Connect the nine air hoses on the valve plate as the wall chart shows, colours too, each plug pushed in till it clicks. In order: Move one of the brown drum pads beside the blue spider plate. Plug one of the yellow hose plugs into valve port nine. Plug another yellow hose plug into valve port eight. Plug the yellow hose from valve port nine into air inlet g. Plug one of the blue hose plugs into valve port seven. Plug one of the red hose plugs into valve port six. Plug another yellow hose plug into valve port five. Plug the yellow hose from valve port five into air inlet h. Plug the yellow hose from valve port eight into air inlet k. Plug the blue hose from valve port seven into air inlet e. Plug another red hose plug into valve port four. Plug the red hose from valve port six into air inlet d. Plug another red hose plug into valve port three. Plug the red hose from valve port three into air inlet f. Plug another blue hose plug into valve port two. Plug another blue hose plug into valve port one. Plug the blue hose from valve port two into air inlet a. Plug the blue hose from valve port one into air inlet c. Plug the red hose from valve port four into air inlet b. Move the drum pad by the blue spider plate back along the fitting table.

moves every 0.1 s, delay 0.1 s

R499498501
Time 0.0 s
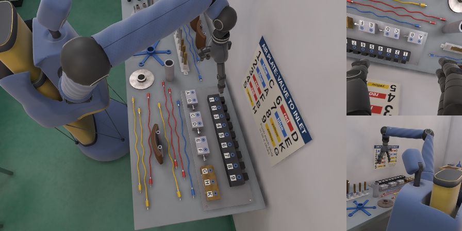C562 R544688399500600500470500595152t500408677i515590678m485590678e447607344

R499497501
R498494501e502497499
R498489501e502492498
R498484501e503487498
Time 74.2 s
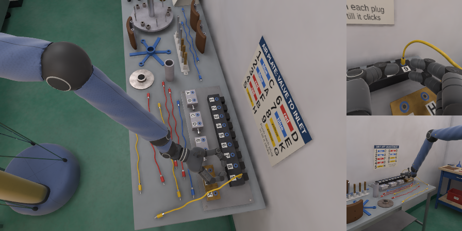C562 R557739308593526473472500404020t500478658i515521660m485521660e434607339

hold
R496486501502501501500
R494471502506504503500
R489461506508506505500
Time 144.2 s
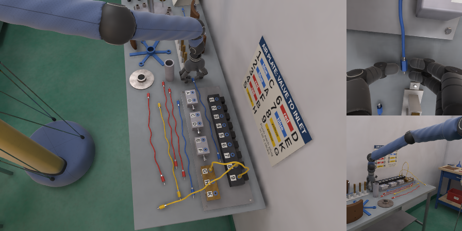C562 R530761446500600502402501482020t500478659i515520661m485520660e456614387

R499478496
R500479496
R498486498
R499491499
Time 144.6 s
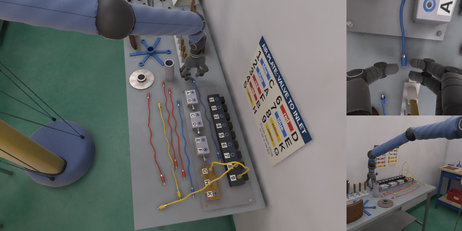C562 R530754445500600502402501482020t500478659i515520661m485520660e457608385

hold
hold
hold
R501507491500494500500
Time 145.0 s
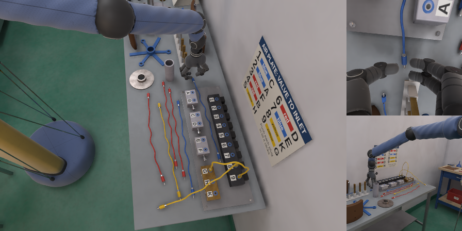C562 R530753446500600502402500482020t500478659i515520661m485520660e457607385

R503515484500490501500
R502515487501493500500
R501509494
R499507497
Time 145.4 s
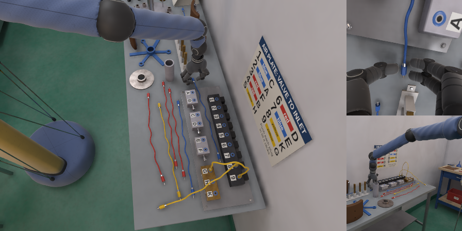C562 R532759441499600502404500472020t500478659i515520661m485520660e457610385

R498507498
R497507499
R498505499
hold
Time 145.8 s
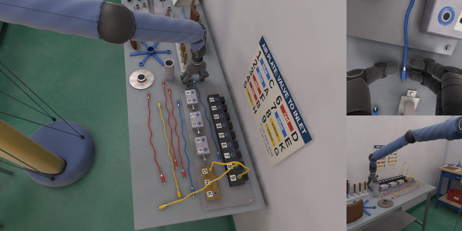C562 R531763441499600502404500472020t500478659i515520660m485520660e456613386

R499499498500500500500i500501500
hold
hold
R498499499t500505500i500496500m500496500
Rm500495500
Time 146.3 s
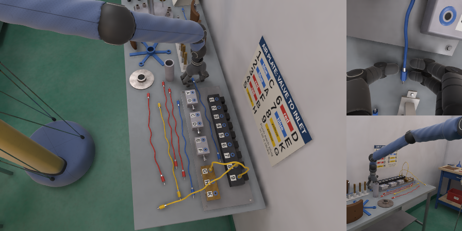C562 R532763441499600502404500472020t500478658i515520660m485520660e456614386

Rm500495500
Rt500503500i500496500m500495500
Rt500499501i500496501m500499500
Rt500498501i500496501m500501500
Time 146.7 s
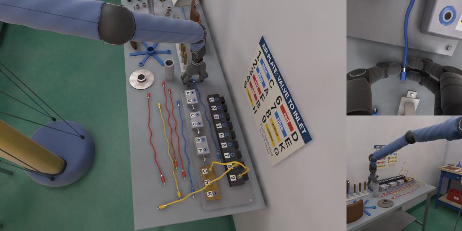C562 R531763441499600502404500472011t500483658i515516659m485516660e456614386

R498499499t500498500i500496500m500501500
Ri500495500
hold
Ri500496501
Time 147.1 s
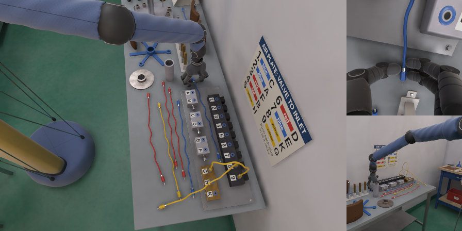C562 R531763441499600502404500472010t500481658i515511659m485516660e456614386

Ri500496501
Ri500496500
R499496499i500495500
R499493499t500503500i500499500m500499500
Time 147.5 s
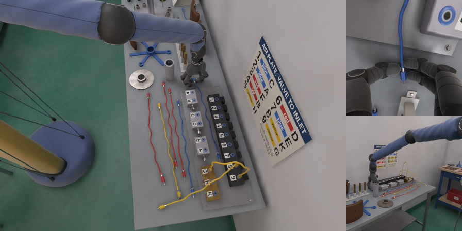C562 R531763441499600502404500472008t500481658i515507660m485516660e456614386

R499488499t500506498i500497498m500496498
R498484499t500507498m500495498
R498480498t500504498i500498498m500496498
R498480498i500498499
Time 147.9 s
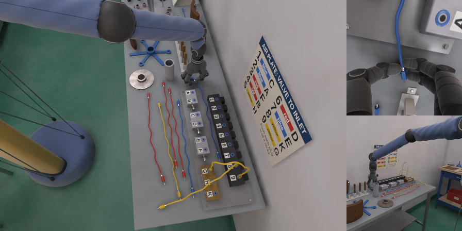C562 R532759441500600502404500472005t500483658i515506660m485515660e457610385

R499486499
R498495499
R499498499m500497499
hold
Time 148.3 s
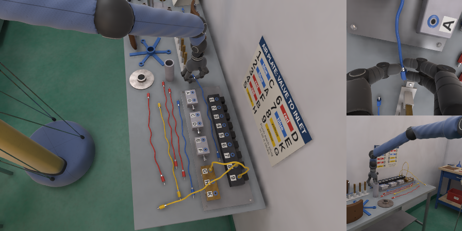C562 R531754441499600502404500472005t500483658i515506660m485515659e457606384

hold
hold
hold
hold
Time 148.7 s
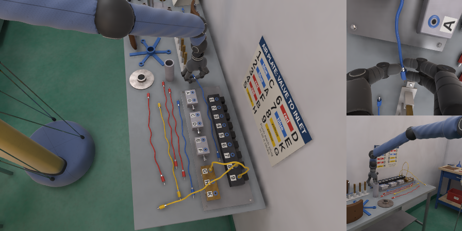C562 R531754441499600502404500472005t500483658i515506660m485515660e457606384

hold
hold
hold
hold
hold
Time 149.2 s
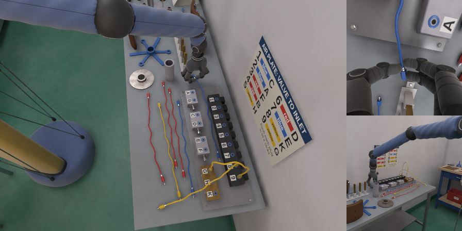C562 R531754441499600502404500472005t500483658i515506660m485515660e457606384

hold
hold
hold
hold
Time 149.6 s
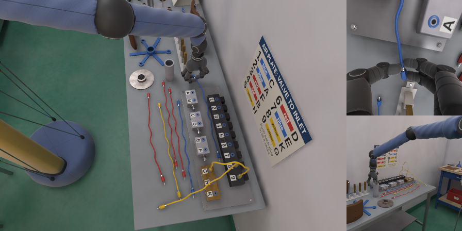C562 R531754441499600502404500472005t500483658i515506660m485515660e457606384

Rt500504498i500497498
Rm500497499
hold
R499494498
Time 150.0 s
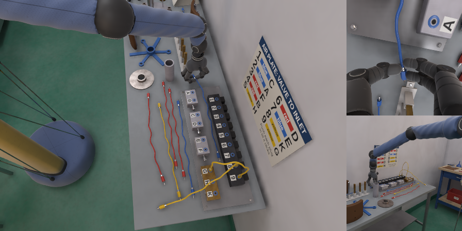C562 R531754441499600502404500472005t500483658i515506660m485514660e457606384

R499480495504502498500i500496498
R499465493507503496500t500505498
R499456490509503495500m500496499
R499454490510503494500t500506497i500495497m500495498e495443487
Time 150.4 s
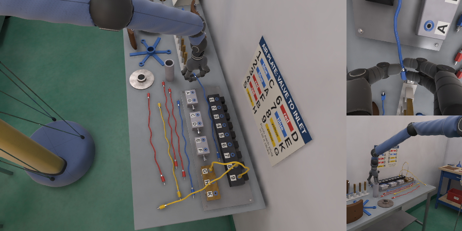C562 R532747440502600507403504475004t500483658i515506660m485514660e457593380

R500453488511504494500t500506497e491447483
R502452486512504493500t500507497i500494497
R503451483512504492500m500494498
R504450481512505491500t500508496i500493496m500493497
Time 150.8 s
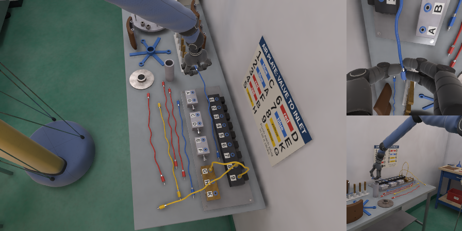C562 R533728436514597521403518482004t500484658i515506660m485514660e453565373

R505450480513505490500
R506449480513505489500t500509495i500492496m500492496
R505450479513504489500
R505451478513504490500
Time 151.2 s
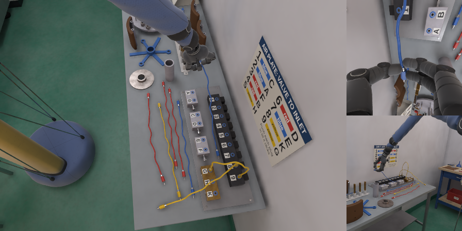C562 R536706428530589535406535494003t500484658i515506660m485514660e444545363

R506451477512504491500t500509495m500492496
R505452476512503492500i500492495
R504453475511502494500t500508496i500493496m500493497e481490469
R503453474511501495500t500509495m500492496
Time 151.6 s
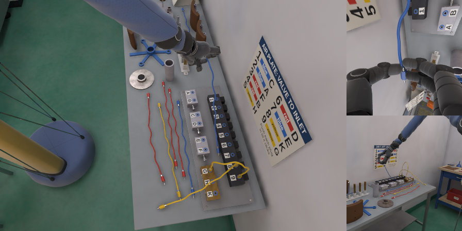C562 R539685418544576547412547506003t500485658i515505660m485514660e434533350

R502454473510500496500i500492495
R501454471509499498500
R500455471509497500500t500509495
R499456470509497501500
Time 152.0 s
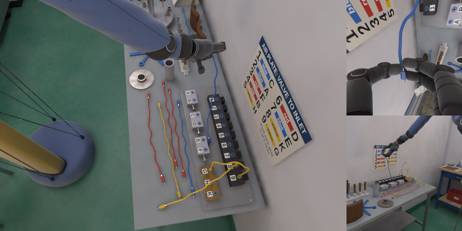C562 R540664406549566557415551514002t500485658i515505660m485513660e423526337

R499456468508496502500t500508496i500493496
R498458468507495503500t500509495i500492495
R496459466506495505500t500508496i500493496
R493461465506496507500i500492495
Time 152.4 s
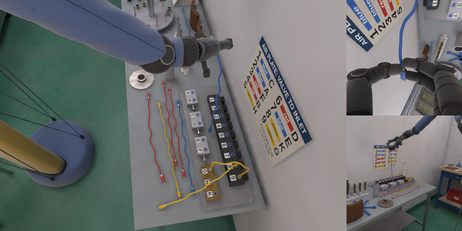C562 R540646392544560567413547515002t500485658i515505660m485513660e413523326

R490464463505496509500t500509495m500492496
R486468461504496512500
R482473460502497515500
R479479459501497518500
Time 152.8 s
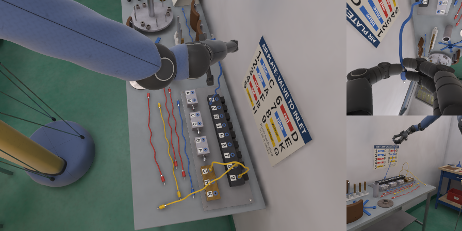C562 R535630376532560574407533513002t500485658i515505660m485513660e404523316

R476486460499498520500
R473492462497498521500
R471497464496498522500
R470501465496498522500
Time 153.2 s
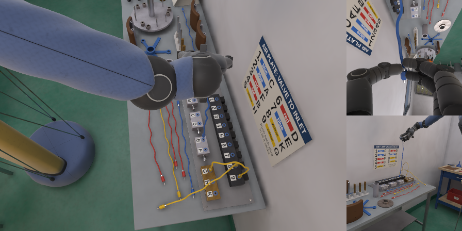C562 R524624357512566574401506511002t500485658i515505660m485514660e398524310

R469504466496498521500
R467505466496497520500
R467506469496496517500
R467508471497495515500
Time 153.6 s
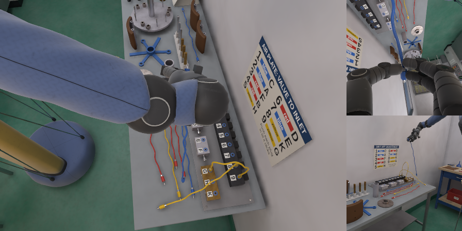C562 R508626339487570571404473509002t500485658i515505660m485514660e397527307

R467510472498495514500
R470510476498495511500
R482506487498496506500
R494501498
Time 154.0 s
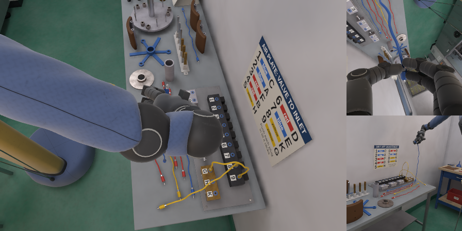C562 R495630328472568568409458504002t500485658i515505660m485514660e397529306

R499499503499499501500
Rt500506497i500494497m500494497
Rt500504498i500496498m500496498
hold
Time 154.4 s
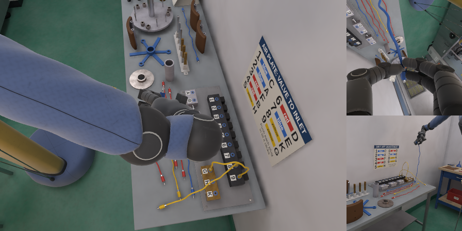C562 R494631327469567567410456503002t500485658i515505661m485514660e398529306

hold
Ri500495497
hold
hold
